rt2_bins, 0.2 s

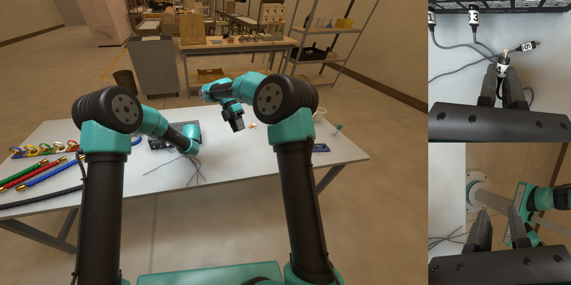R 606 -166 1058, -61 -33 -72, -62 -37 69, 26. L 690 89 857, 39 20 -90, -4 -97 -23, 12. Camera 52 -7 1506, 72 -6 -69, -9 -100 0

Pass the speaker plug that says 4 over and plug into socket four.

0 128 128 128 128 128 128 183 135 132 124 107 140 142 254
